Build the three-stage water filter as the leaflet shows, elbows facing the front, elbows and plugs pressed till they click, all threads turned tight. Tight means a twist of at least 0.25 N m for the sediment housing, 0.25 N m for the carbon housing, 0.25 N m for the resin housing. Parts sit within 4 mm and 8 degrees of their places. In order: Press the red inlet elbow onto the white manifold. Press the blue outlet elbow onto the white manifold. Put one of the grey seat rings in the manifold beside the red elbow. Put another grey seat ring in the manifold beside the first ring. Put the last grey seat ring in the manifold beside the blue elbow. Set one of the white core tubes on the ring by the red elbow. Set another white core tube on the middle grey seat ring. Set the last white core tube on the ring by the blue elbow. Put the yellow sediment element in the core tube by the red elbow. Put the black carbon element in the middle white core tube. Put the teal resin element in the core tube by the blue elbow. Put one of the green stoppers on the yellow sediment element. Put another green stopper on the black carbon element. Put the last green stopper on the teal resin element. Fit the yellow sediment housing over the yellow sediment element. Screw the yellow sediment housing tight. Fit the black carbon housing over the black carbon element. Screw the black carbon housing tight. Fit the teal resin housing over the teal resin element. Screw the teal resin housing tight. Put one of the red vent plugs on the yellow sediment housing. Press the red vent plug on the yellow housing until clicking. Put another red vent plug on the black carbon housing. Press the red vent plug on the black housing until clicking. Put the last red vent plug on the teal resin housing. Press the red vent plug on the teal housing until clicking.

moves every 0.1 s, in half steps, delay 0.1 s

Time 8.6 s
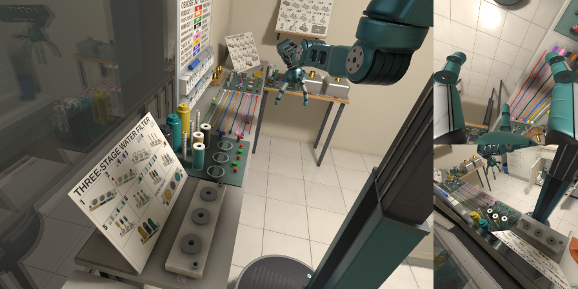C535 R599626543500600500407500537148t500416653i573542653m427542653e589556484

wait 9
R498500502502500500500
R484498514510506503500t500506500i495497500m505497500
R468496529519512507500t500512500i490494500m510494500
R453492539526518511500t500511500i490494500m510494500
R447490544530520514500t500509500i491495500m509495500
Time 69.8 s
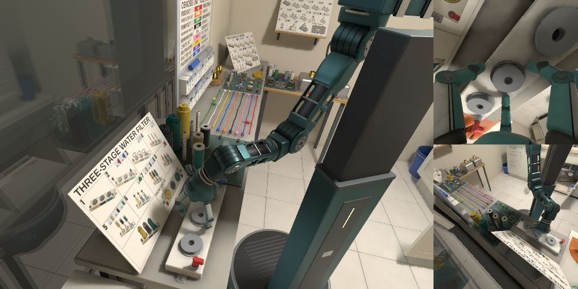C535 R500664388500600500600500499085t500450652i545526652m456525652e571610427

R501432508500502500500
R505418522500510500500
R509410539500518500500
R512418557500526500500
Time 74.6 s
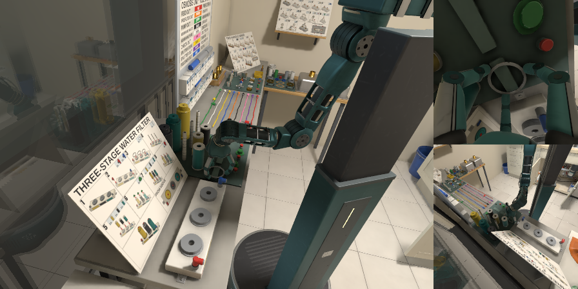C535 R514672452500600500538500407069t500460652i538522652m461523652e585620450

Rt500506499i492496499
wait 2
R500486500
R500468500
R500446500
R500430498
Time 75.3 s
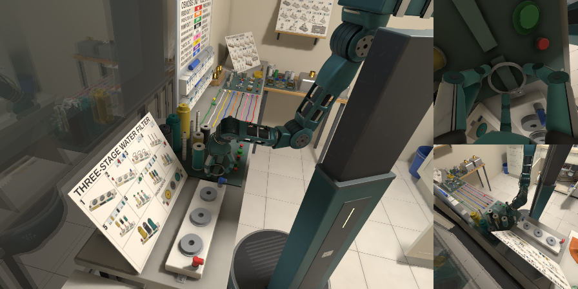C535 R514668452500600500538500407068t500461652i538522652m461522652e584620450

R499412490
R495406476500498500500
R488424445500494500500
R485452417500490498500
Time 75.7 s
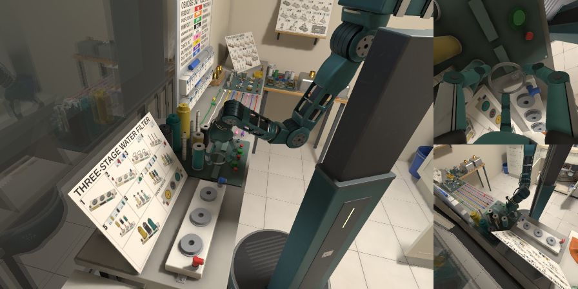C535 R513651449499600500539500408068t500461652i538522652m461522652e580619448

R482478397500488498500
R479498394500488500500
R482518396500490500500
R483532403500492500500
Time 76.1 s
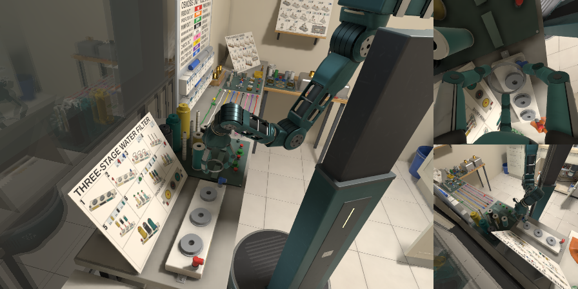C535 R510647428500600500546500411068t500461652i538522652m461522652e573615440

R486548427
R490558453498496500500
R495554478
R499540492
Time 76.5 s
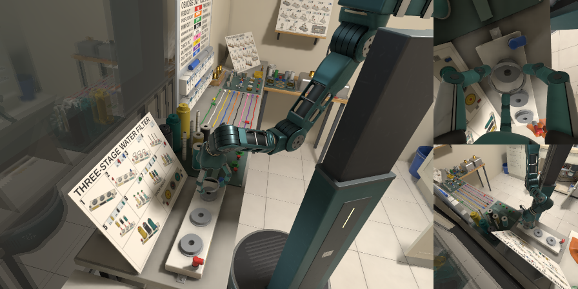C535 R507657414501600501549500413068t500461652i538522652m461522652e571612433

R500522500
hold
hold
hold
R502504500
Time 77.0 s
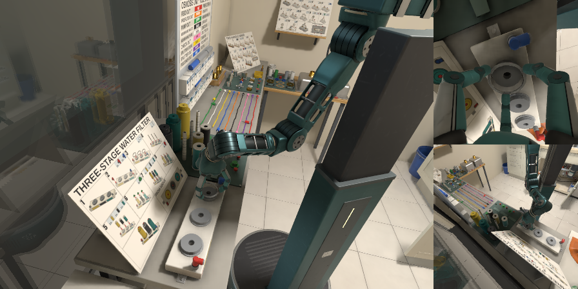C535 R507661414500600500549500413068t500461652i538522652m461522652e571612433

R502510502
R502514502
R500516502
R500516500
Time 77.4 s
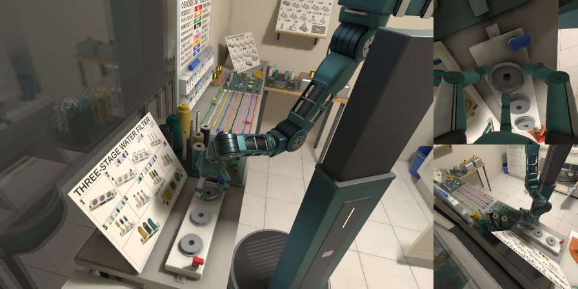C535 R507663414500600500549500413068t500461652i538522652m461522652e572613433

R500514500
R500508500
hold
hold
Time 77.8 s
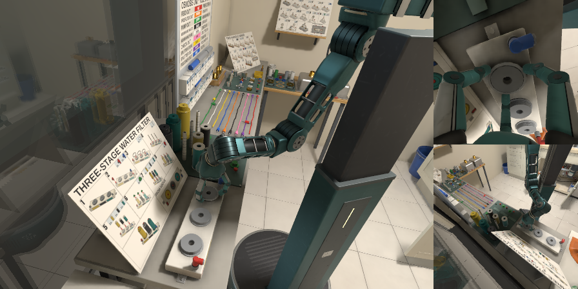C535 R507666414500600500549500413068t500461652i538522652m461522652e572613433

hold
Rt500503500i496498500m504498500
Rt500499500i499500500m501500500
Ri501500500m499500500
Rt500498500i501501500m499501500
Rt500498500i502501500m498501500
Rt500497500i503501500m497502500
Rt500492500i505503500m495503500
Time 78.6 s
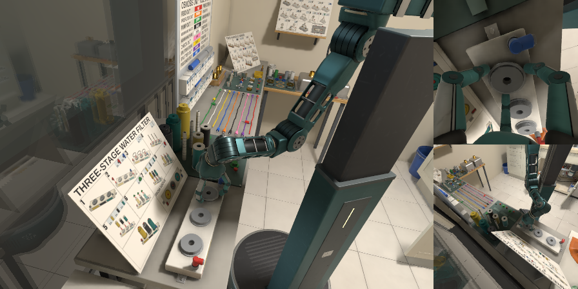C535 R507666414500600500549500413073t500458653i540523652m459524652e572613433

Ri504502500m496502500
Rt500494500i502501500m499501500
hold
R500496500
R500486500
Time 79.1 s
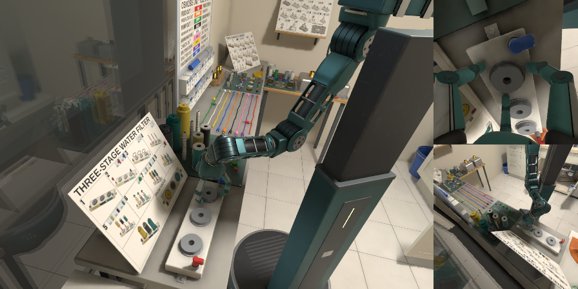C535 R507666414500600500549500413084t500450653i543525652m456526652e572613433

R500478500t500506500i495497500m505497500
R500474500t500512500i490494500m510494500
R500480500t500512500i490494500m510494500
R500490500t500512500i490494500m510494500
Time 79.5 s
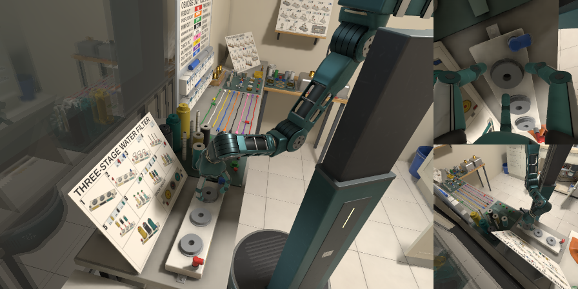C535 R507663414500600500549500413079t500453653i541524652m458524652e572613433

Rt500513500i490494500m510494500
Rt500513500i490494500m510494500
Rt500506500i490494500m510494500
Rt500505500i495497500m505497500
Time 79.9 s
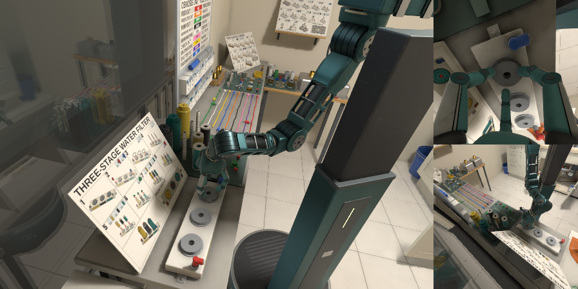C535 R507661414500600500549500413045t500471653i527516653m472516653e572612433

Ri496498500m505497500
Rt500504499i497498499m503498499
R500494500t500501500i498499500m502499500
R500482500e500484500
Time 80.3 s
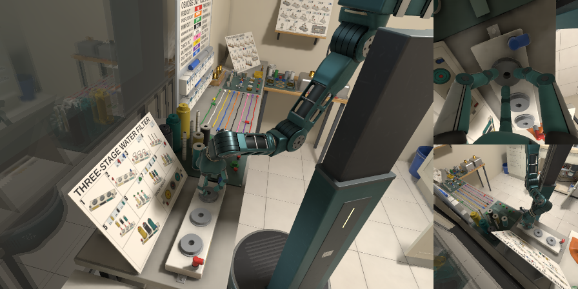C535 R507661414500600500549500413032t500476653i521512652m479512652e571612433

R500470500e500468500
R500466500e500462500
R502476500e502474500
hold
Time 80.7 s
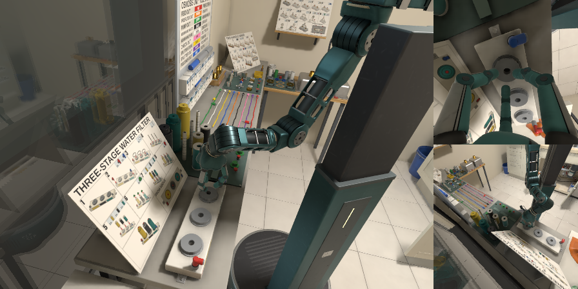C535 R507656414500600500549500413031t500476653i520512653m479512653e571608433

hold
hold
hold
R499482504
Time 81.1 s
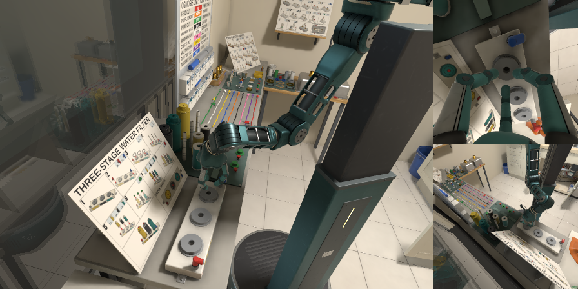C535 R507655414500600500549500413031t500476653i520512653m479512653e572606433

R497464508
R493446525
R488438544500498500500
R481438567500496500500
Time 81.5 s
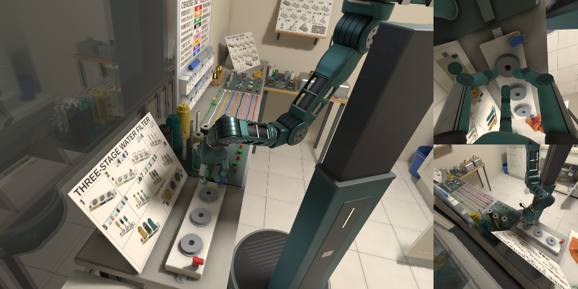C535 R507648416500600500549500413031t500476653i520512653m479512653e571606434

R475446584500494500500
R473456597500492500500
R471466601502492500500
R472474603502492500500
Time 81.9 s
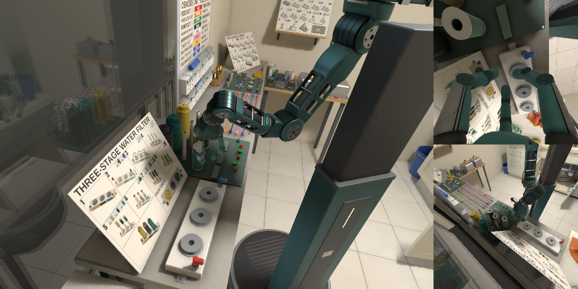C535 R502637432500600499553500415031t500476653i520512653m479512653e568606440

R472478603500494500500
R472482605500492500500
R470486607500492502500
R470490607502490502500
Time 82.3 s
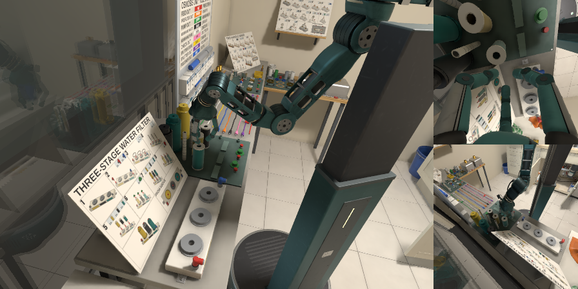C535 R496632453500600499557499418031t500476653i520512653m479512653e564605448

R470492605502490502500
R472492605500488500500
R472496603500488500500
R473500597500488502500
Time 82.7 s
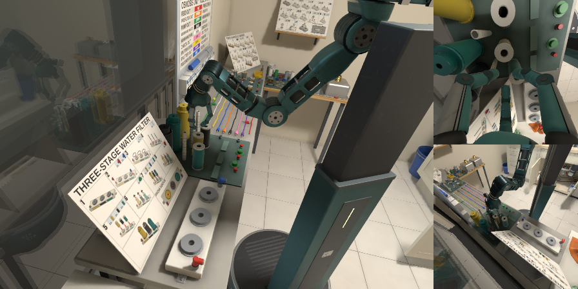C535 R490631475500600500563500422031t500476653i520512653m479512653e560603458

R477508586500488502500
R485514565
R490520542502494500500
R495514519
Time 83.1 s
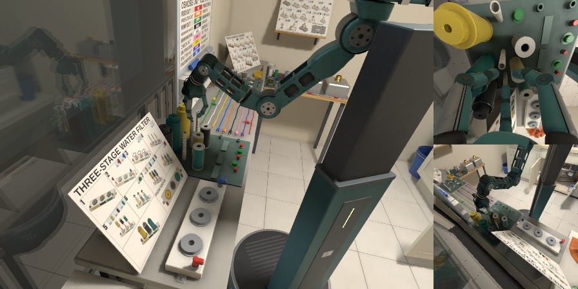C535 R485632493500600499569499428031t500476653i520512653m479512653e557600467

hold
R500500498500500502500
hold
R500504498
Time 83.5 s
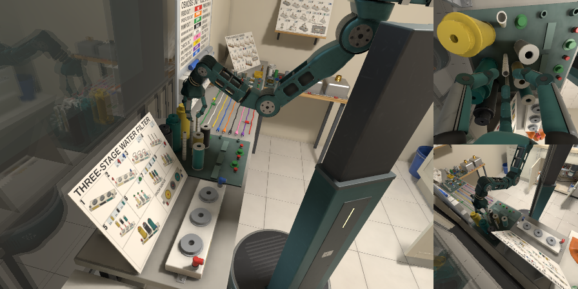C535 R484634495500600500570500429031t500476653i520512653m479512653e557600468

R500520500
R500538498
R500544498
R500538500
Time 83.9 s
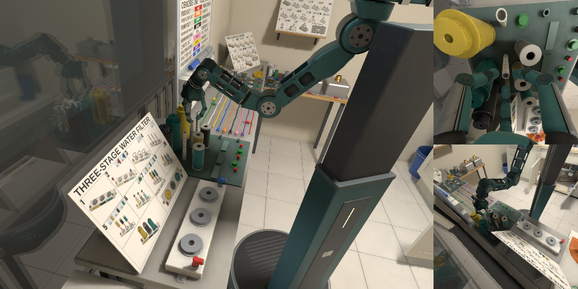C535 R484637495500600500570500429031t500476653i520512653m479512653e558600467

R500522502
R500508502
R500500500
Rt500503500i497499500m503499500
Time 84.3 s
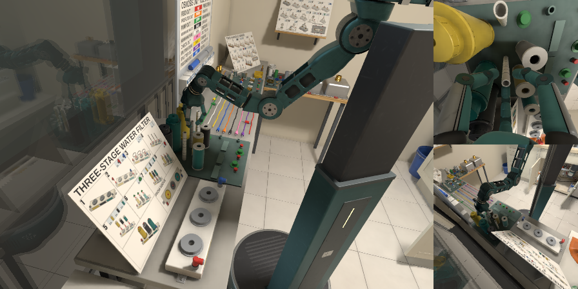C535 R484643495500600500570500429031t500476653i520512653m479512653e559601467

Rt500509500i493496500m507496500
Rt500505500i497498500m503498500
Rt500513494i484491491m516491491
Rt500503500i498499500m502499500
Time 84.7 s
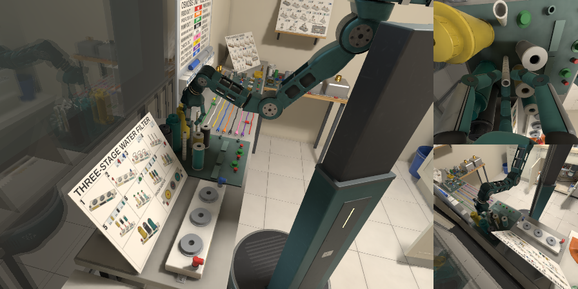C535 R484643495500600500570500429019t500483653i516509653m484509652e559601467

Rt500503501i498499501m502499501
R500500500t500514493i483490490m517490490
Rt500530478i464479466m536479467
Rt500536469i458476451m542476452
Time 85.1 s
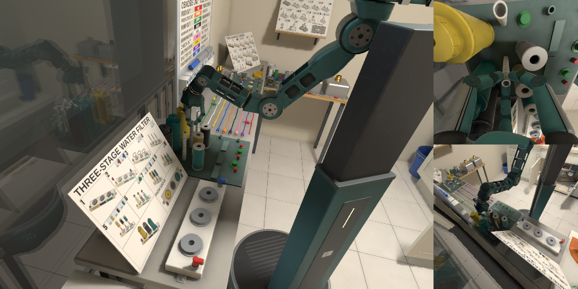C535 R484643495500600500570500429010t500488652i512507651m488507651e559601467

Rt500532474i461478458m539478459
Rt500533473i460477456m540477456
Rt500535470i458476451m542476451
Rt500536469i457476449m543475449
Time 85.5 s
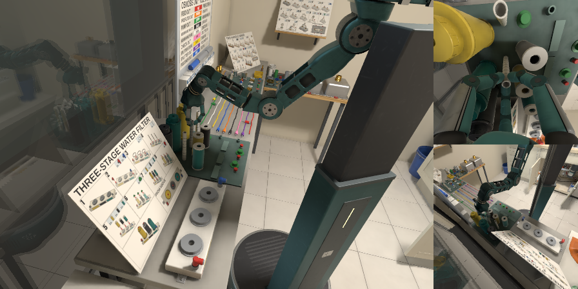C535 R484643495500600500570500429008t500489650i511506650m489507650e559601467

R500498500
R500484500
R500466500
R500444500
R502428498
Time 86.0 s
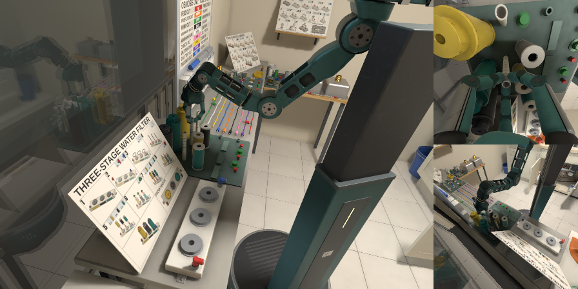C535 R484638495500600500570500429008t500489650i511506650m489507650e558601467

R500410488500498500500
R501400478500494500500
R505400459500490498500
R506408443500488498500
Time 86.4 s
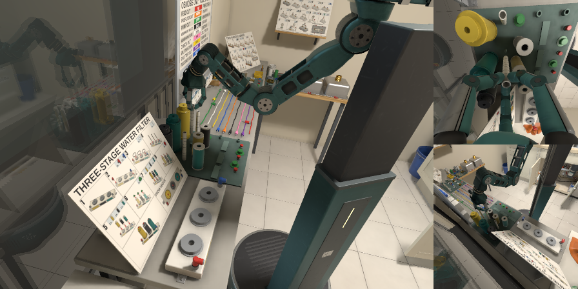C535 R485620492499600500572501430008t500489650i511506650m489507650e554597467

R506422423500484498500
R508438410500480500500
R509456400500476500500
R510470394500474498500
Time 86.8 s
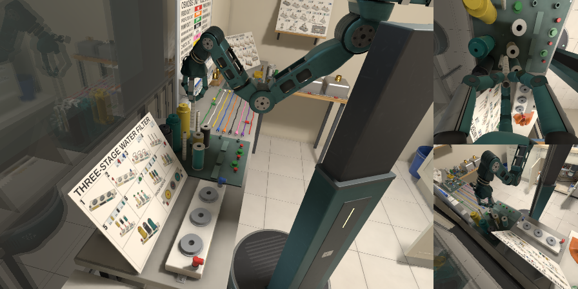C535 R486606478499600500579501438008t500489650i511506650m489507650e548593462

R509482392498474498500
R509492390498472498500
R509500390500472500500
R509506390500472500500
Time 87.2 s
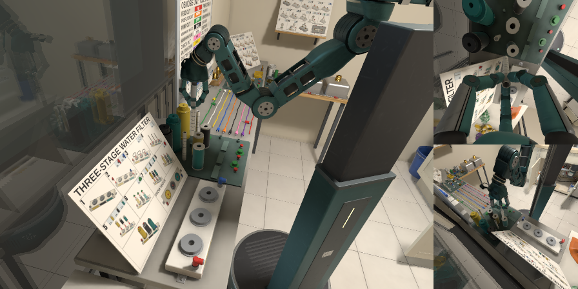C535 R488602453500600500590500456008t500489650i511506650m489507650e548593451

R511508389498472500500
R511510387498472498500i457476448m543476448
R509510390500474500500
R509510390500474500500
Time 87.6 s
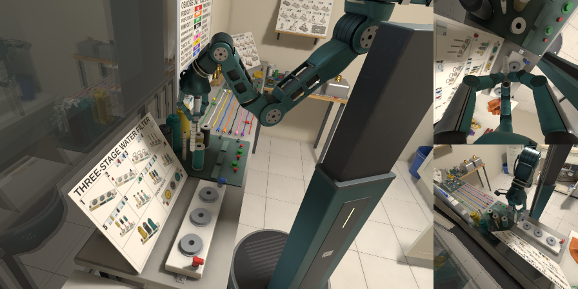C535 R490603430500600500597500475008t500489650i511506650m489507650e550594440

R509510390498474500500
R509510390498474500500
R509512390498474500500
R509514390500474500500
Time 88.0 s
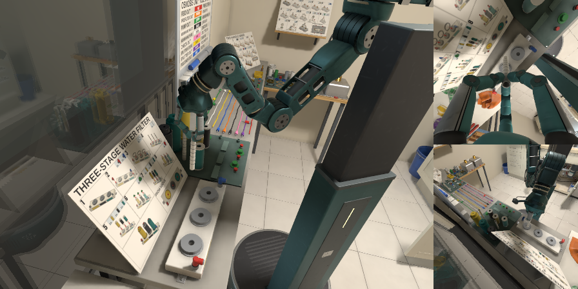C535 R492606408500600500600500493008t500489650i511506650m489507650e553593430

R511518389500476500500
R511520391498478500500
R510526394498478500500
R508536398498480500500
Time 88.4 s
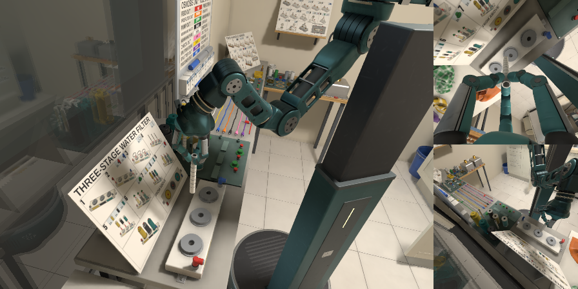C535 R494610385500600500600500510008t500489650i511506650m489507650e555590419

R507548402498482500500
R508558412498484500500
R507566432498488500500i457476448m543476448
R504566457498492500500i457476448m543476448
